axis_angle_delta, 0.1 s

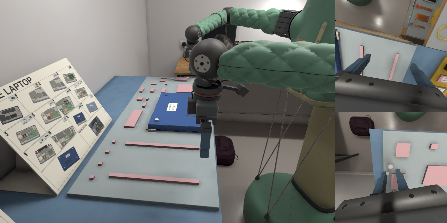R 542 -427 70, 0 0 -100, 4 100 0, 26. L 742 417 134, 0 0 -100, 30 95 0, 110. Base. Camera 921 910 467, -15 -89 -44, -98 18 -1

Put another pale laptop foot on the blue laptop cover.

right position: -0.1 -0.2 -1.4; rotation: -0.94 0.34 -0.10 0.2
left position: 0.1 0.0 -0.1; rotation: -0.96 0.27 0.03 0.1
